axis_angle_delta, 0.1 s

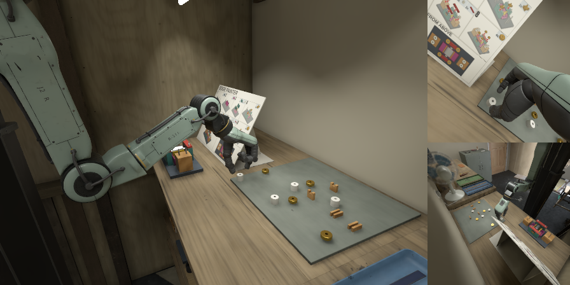R 514 233 891, 0 0 -100, 92 38 0, 23, tips 20 27 148, 20 85 150, 8 52 90, -13 49 80. Base. Camera 383 -501 1277, 6 93 -37, 99 -9 -7

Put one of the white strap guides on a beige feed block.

position: -0.1 0.0 -1.0; gripper: 1.7; thumb: 0.0 0.4 0.0; index: 0.0 -0.4 0.0; middle: 0.0 0.0 0.0; ring: 0.0 0.0 0.0
base: 0.0 0.0 0.0
